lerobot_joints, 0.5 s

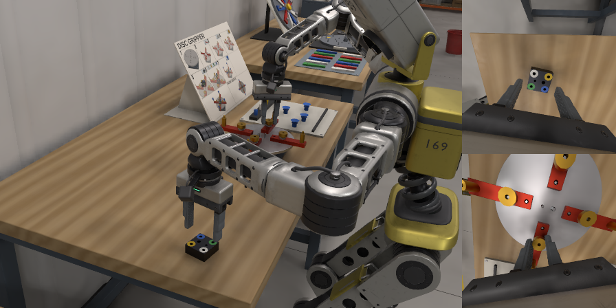R joints 123 39 -125 113 -70 69 125, 398 -161 90, 0 0 -100, 88 47 0, 24. L joints 89 86 -89 113 -90 90 -75, 355 404 62, 0 0 -100, 98 -20 0, 65. Torso joints 337. Base. Camera 12 1158 662, 32 -83 -45, -92 -38 5
{"right_j1.pos": 123.3, "right_j2.pos": 38.7, "right_j3.pos": -125.2, "right_j4.pos": 113.4, "right_j5.pos": -70.2, "right_j6.pos": 69.1, "right_j7.pos": 125.0, "right_grip.pos": 22, "left_j1.pos": 88.8, "left_j2.pos": 86.2, "left_j3.pos": -88.8, "left_j4.pos": 113.5, "left_j5.pos": -90.2, "left_j6.pos": 89.9, "left_j7.pos": -74.6, "left_grip.pos": 59, "t1.pos": 337.5, "forward.pos": 0.0, "left.pos": 0.0, "turn_left.pos": 0.0}

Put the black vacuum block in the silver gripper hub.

{"right_j1.pos": 126.9, "right_j2.pos": 36.7, "right_j3.pos": -129.7, "right_j4.pos": 113.5, "right_j5.pos": -67.5, "right_j6.pos": 65.7, "right_j7.pos": 160.1, "right_grip.pos": 36, "left_j1.pos": 88.9, "left_j2.pos": 86.2, "left_j3.pos": -88.8, "left_j4.pos": 113.5, "left_j5.pos": -90.2, "left_j6.pos": 90.0, "left_j7.pos": -74.5, "left_grip.pos": 59, "t1.pos": 337.0, "forward.pos": 0.0, "left.pos": 0.0, "turn_left.pos": 0.0}
